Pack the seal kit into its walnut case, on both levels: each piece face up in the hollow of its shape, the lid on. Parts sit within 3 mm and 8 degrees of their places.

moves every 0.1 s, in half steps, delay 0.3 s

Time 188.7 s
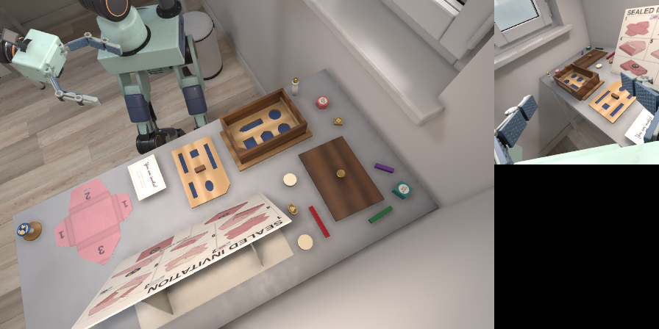C567 R409618363594531484482502402138e378532422

hold
R503502499
R508508495501498503500
R518518485502498507500
R530532475503496510500
R543542469505496515500
R559552462506496517500
R575558459503494520500e502506471
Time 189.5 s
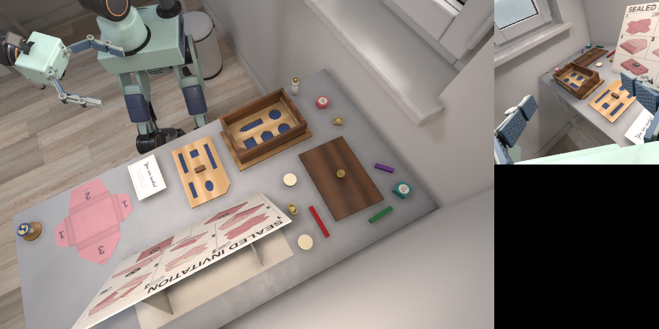C567 R411620361593534485483503401138e378532421

R588562458503494522500e503508467
R602560461501496522500e509508465
R621560467501498522500e516510463
R634556477499500521500e519512465
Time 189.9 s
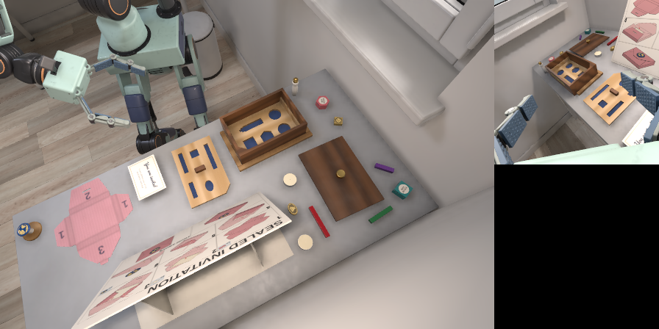C567 R424631353589545491488505401138e378533414

R646548490497500520500e524512464
R649536506496500518500e528512465
R649524523494502515500e529512466
R649516540496504511500e531514469
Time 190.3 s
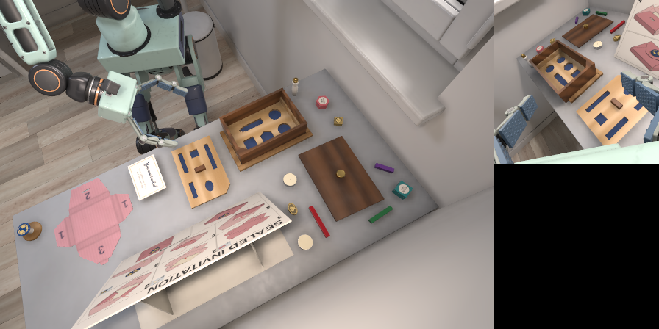C567 R449644346581558495491504401138e381536405

R640506553497506508500e532514471
R628496564498506506500e533514474
R613488569498506506500e530514477
R597484574499506504500e527514480
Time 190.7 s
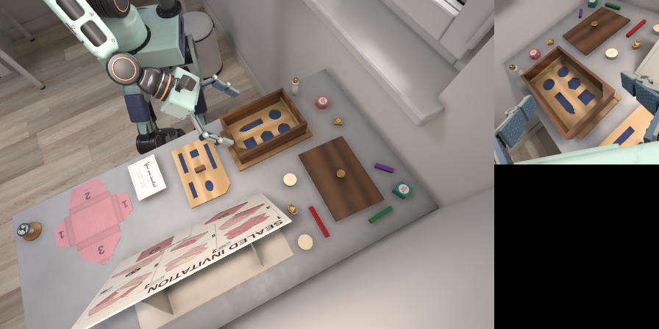C567 R482650350574567493490500401138e387540396

R580480572499504502500e524514481
R561480565502504501500e521512484
R547482553502504501500e517510487
R534486540502502501500e512508490
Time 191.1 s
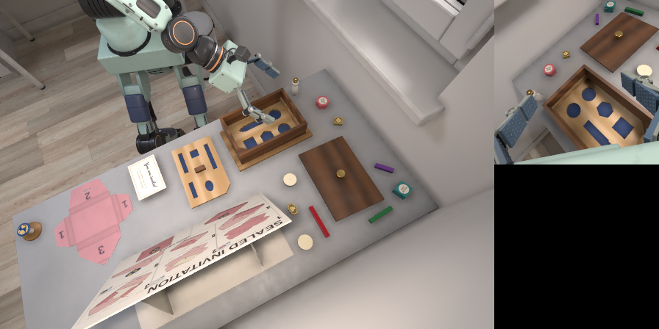C567 R508649364571570489486499401138e395543391

R520490527e507506492
R508494514
hold
R500500500
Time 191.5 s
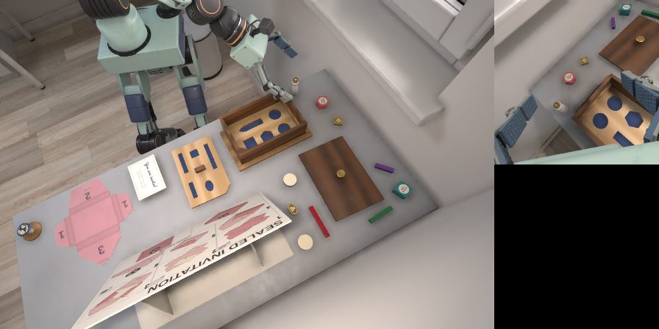C567 R519646377569571487483500402138e399545389

hold
hold
R504508478500508500460
R507516451500516500460
R511524429500524500460
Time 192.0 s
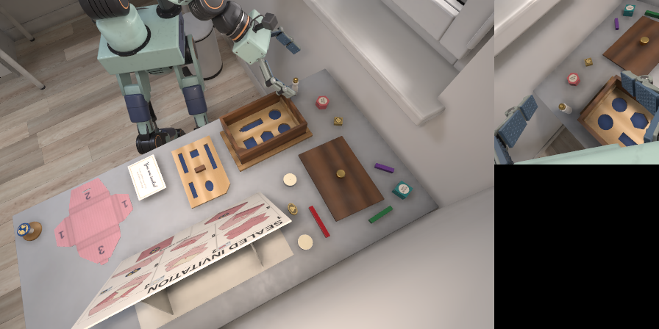C567 R520645378570571488483500401138e399545388

R510528414500530500460e516540450
R507532405500534500460
R504534397500536500460
R500534396500536500460
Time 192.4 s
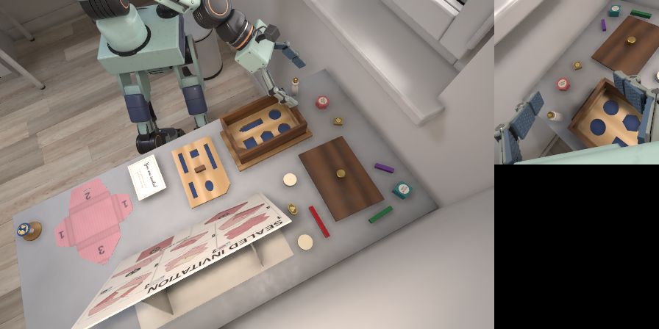C567 R521648369568571480472500404114e402548384

R494534395500536500460
R488536393498538499500
R483534400498538499500e520544469
R479534401500536500500
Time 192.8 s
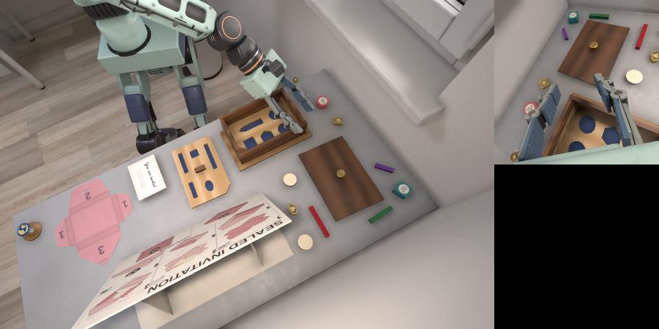C567 R522656344559571462445500416048e408560373

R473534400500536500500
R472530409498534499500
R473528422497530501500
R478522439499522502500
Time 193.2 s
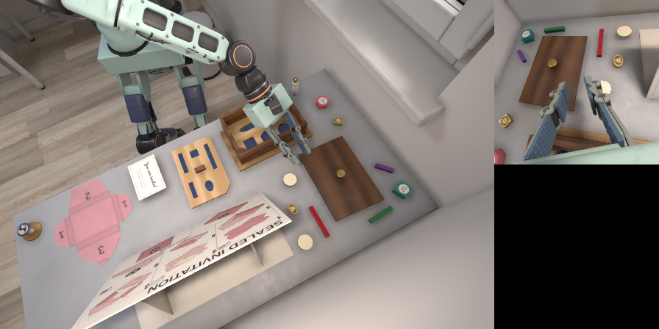C567 R519663324548571449427500432030e411567368

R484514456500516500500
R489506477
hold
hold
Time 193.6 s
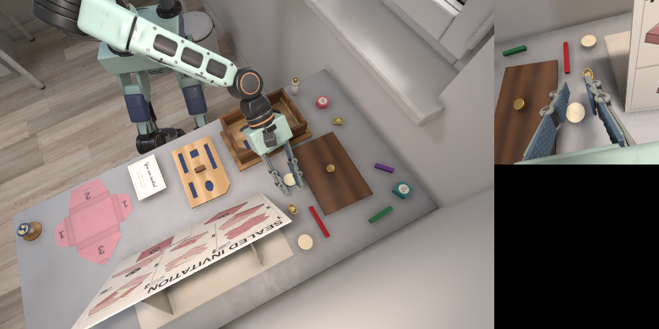C567 R512670305534571439413500451030e415575364

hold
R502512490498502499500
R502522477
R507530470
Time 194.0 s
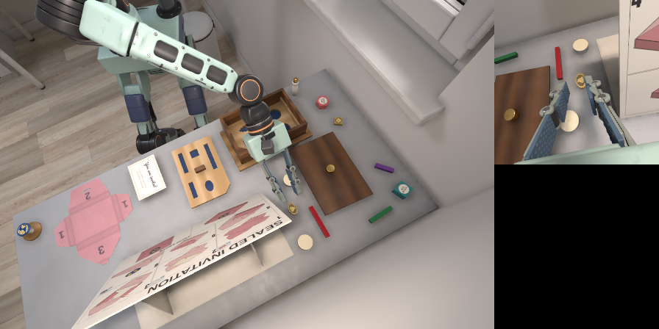C567 R512670304533571438412500453030e415575364

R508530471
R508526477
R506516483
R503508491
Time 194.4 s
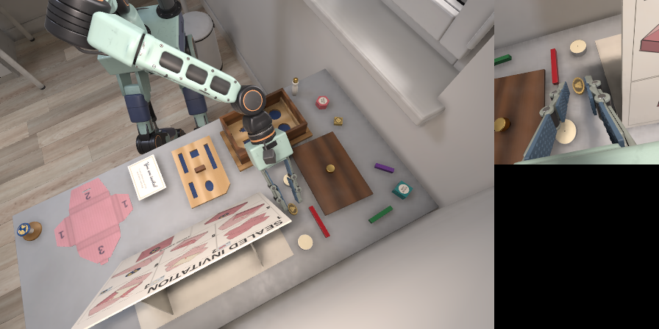C567 R513676298533570437411500454030e418581361

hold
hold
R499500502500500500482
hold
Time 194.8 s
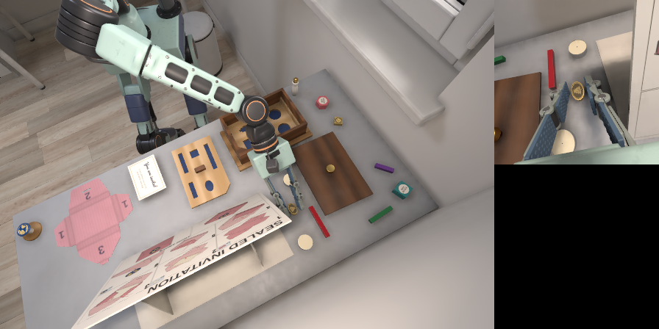C567 R514678296533570437411500454030e419583360

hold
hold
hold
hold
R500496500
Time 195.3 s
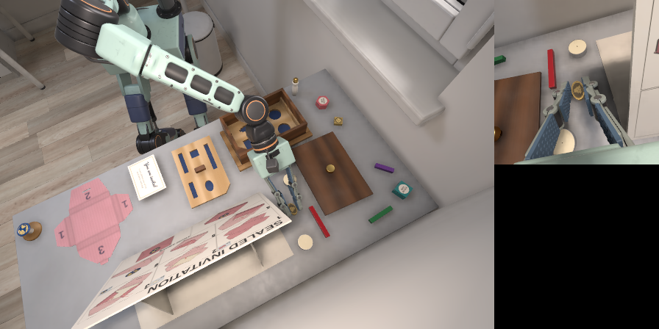C567 R514678296533570437411500454021e419583360

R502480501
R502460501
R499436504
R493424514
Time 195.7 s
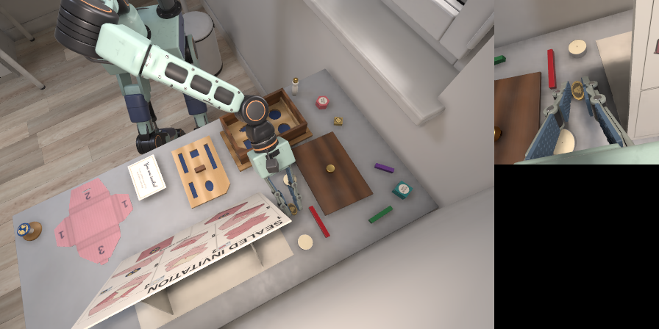C567 R514677296533570437411500454021e418582361

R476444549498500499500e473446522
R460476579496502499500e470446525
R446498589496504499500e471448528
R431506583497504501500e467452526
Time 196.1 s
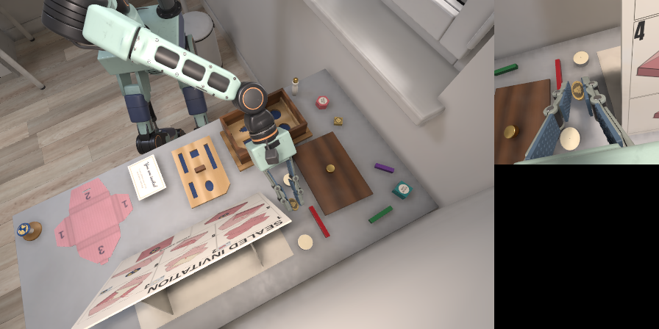C567 R513665297533570437411500454021e416575364

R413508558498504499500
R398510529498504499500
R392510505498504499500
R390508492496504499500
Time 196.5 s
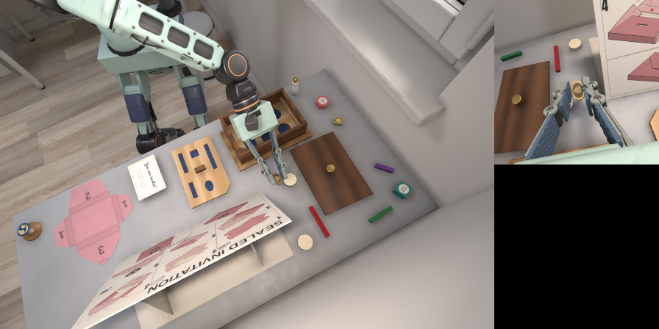C567 R502663315533568434411499455021e408564369

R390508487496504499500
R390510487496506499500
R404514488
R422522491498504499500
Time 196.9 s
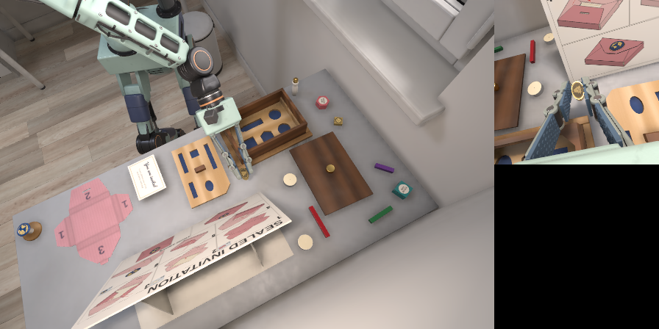C567 R479665318532566432410500457021e395557373

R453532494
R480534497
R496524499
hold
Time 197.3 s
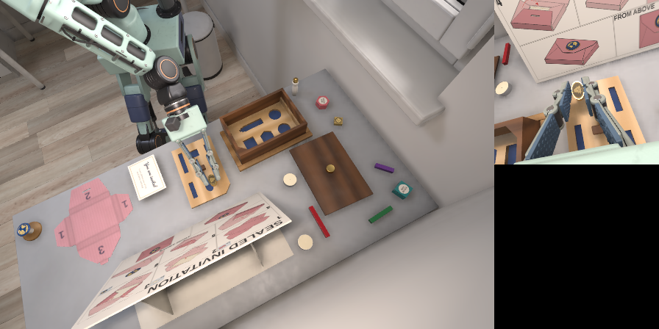C567 R458668316531564430408500460021e381555374

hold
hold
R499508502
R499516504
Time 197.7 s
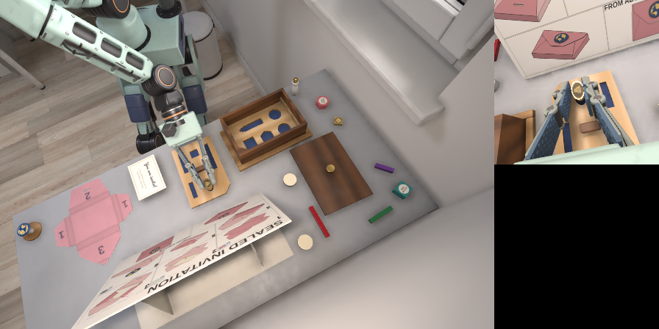C567 R455673315530564429408500461021e380560370

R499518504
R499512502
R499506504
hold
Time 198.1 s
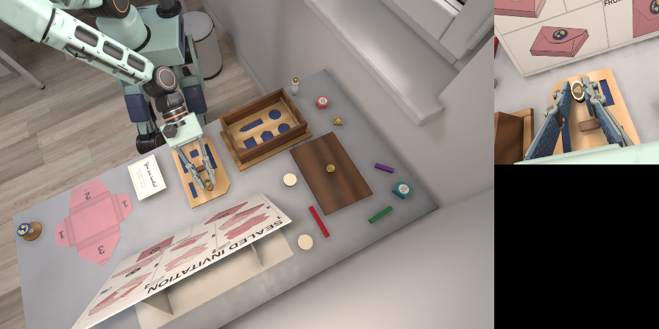C567 R455675316530564429408500461021e380561369

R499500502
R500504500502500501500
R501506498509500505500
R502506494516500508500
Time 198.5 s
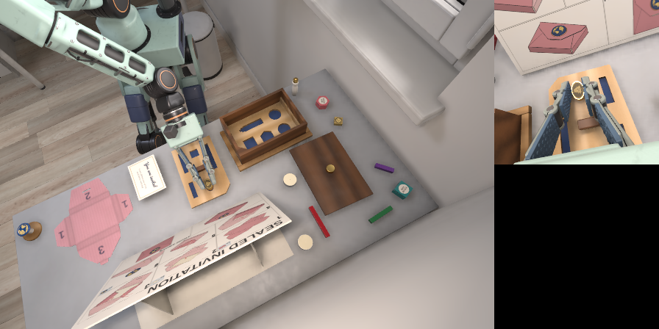C567 R455676316530564429408500460021e379563368

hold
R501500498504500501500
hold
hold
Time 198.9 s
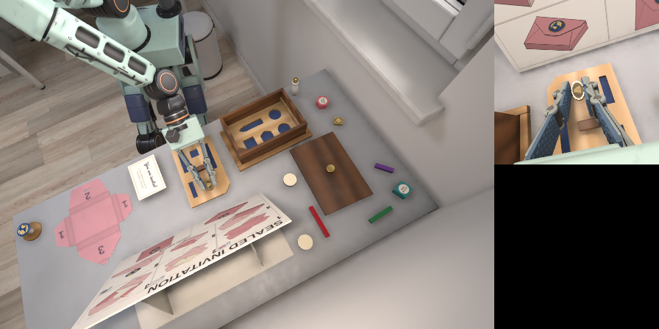C567 R455678315528570435408499461021e382560370

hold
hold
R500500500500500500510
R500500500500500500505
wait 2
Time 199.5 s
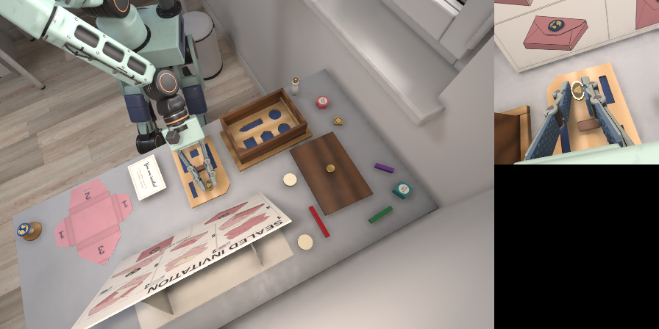C567 R455678315528570435408499461021e382560370

R500498500
R500480500
R502458501
R510436502502500501500
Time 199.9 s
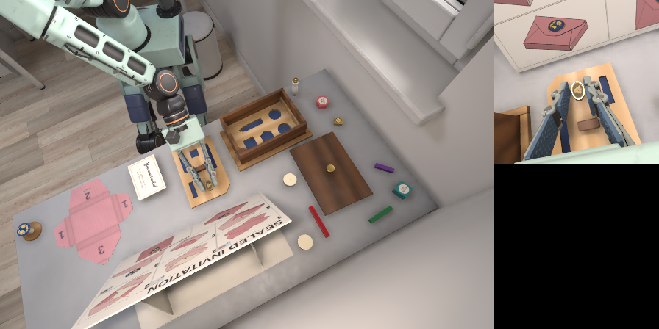C567 R455677315528570435408499461026e382559370

R522422504
R554442509504498501500
R588480515506498502500e555500501
R608502514508500503500e564522477
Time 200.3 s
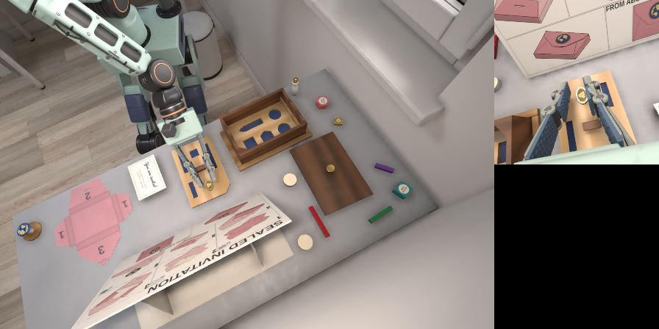C567 R456667315527571435408500461026e383552378

R609506516507500505500e566530471
R610504515507498505500
R608504508508498503500
R603504487508500503500
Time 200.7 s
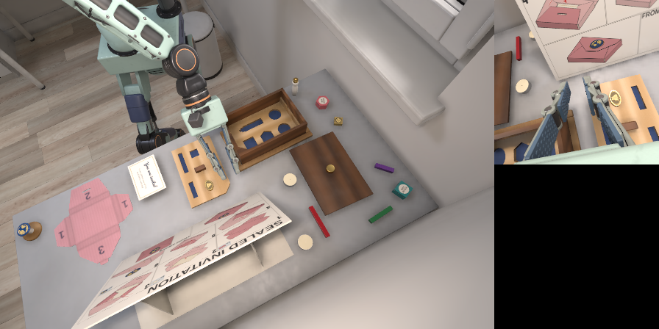C567 R476662318527574438408500460026e394549381

R600504466508498503500
R592506446508498501500
R582504432506498500500
R578502422506498502500
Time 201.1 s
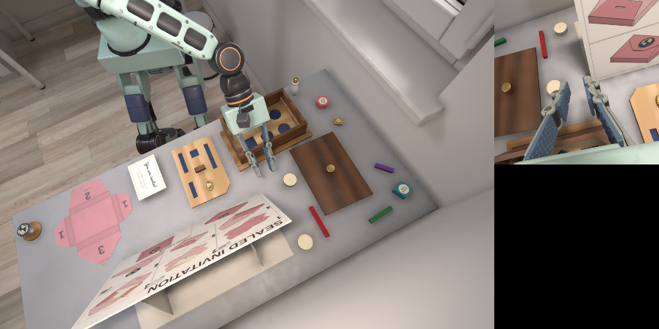C567 R499663317524579443409499460026e409559374

R576502419506498502500
R571508424506498500500
R561516433504500499500
R541526453500500500500
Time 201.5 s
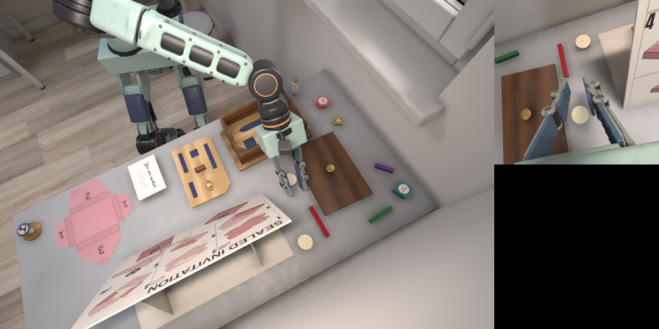C567 R518664303523583448409499458026e421575366

R519536477
R504522489
R500508494
hold
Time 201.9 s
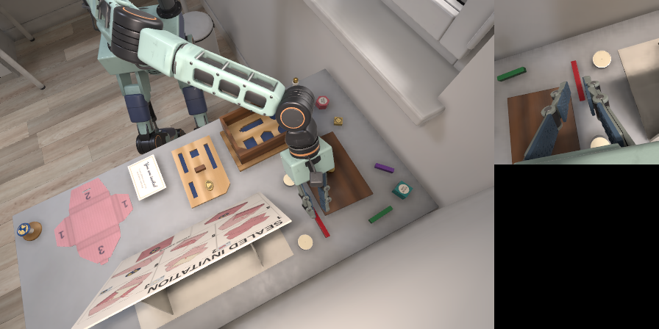C567 R529668291522585452409499458026e436595365

hold
R504516489
R508534479
R509538480
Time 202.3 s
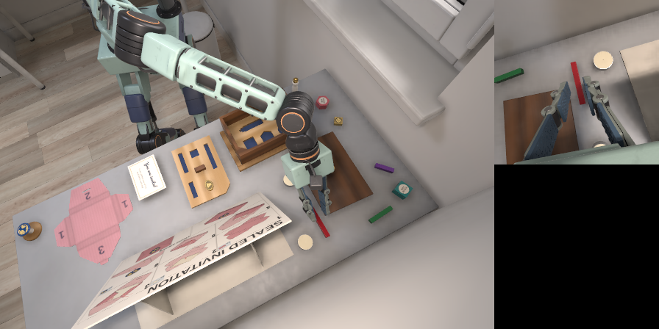C567 R529670290522584451409499458026e437597365

R508528484
R503514491
hold
R500498500498500499503
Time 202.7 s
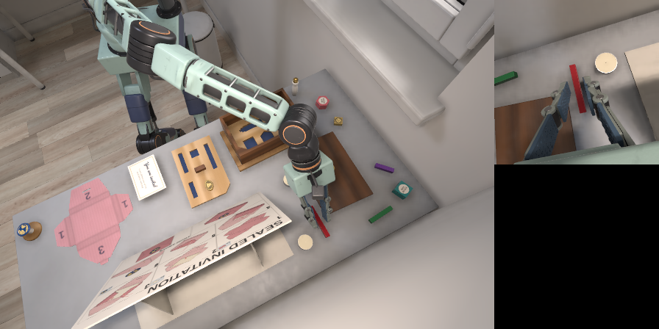C567 R531677287522584451409499458026e440603365

hold
R500500500
hold
hold
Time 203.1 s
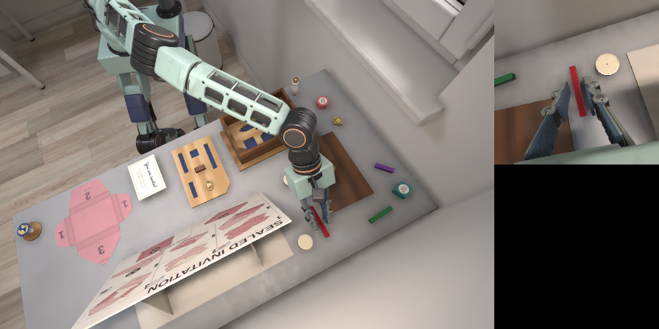C567 R531678286522584450409499458029e441605365

R500500500502500501471
hold
hold
hold
hold
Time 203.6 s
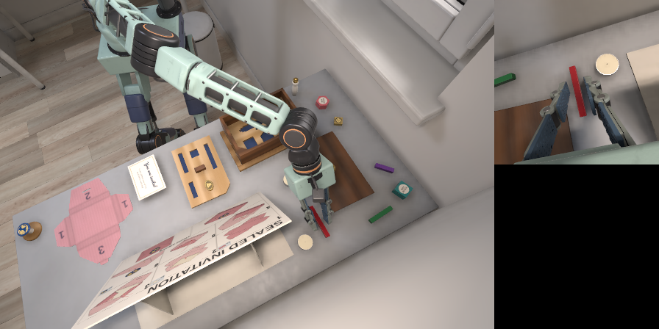C567 R531678286522584451409499458027e441605365

hold
R500490500
R499474502
R490456511
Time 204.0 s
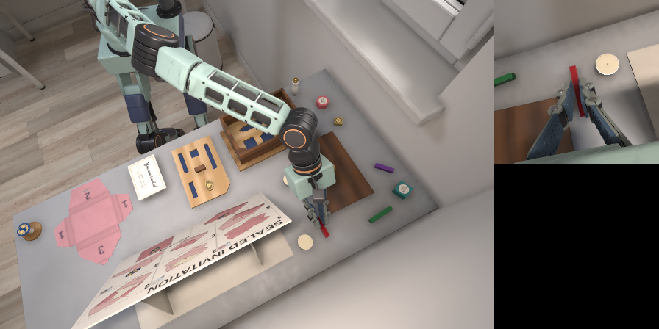C567 R531678286522584451409499458011e441606365

R476444525501502498500
R459444542
R441458562503500499500
R431472571503500499500
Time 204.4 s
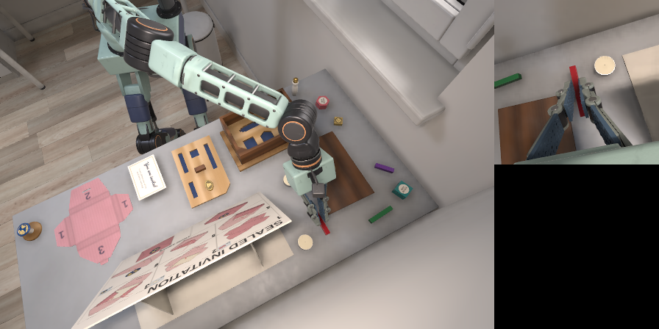C567 R530671288522584451409500458011e439601365

R426480575505500498500
R423482576e422424514
R421482571504502499500
R421482565504502499500
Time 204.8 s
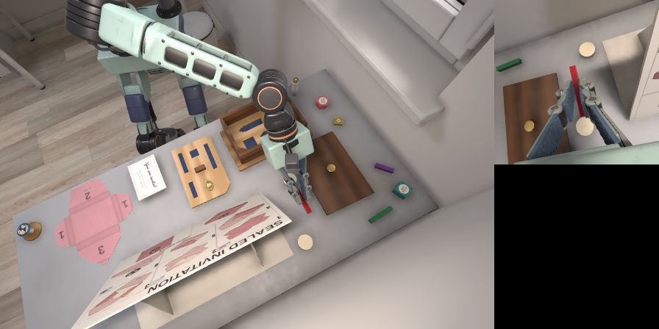C567 R517663301524583450409502459011e424580364

R417482563504500499500
R413482558505500498500
R410482554
R410482548504502499500
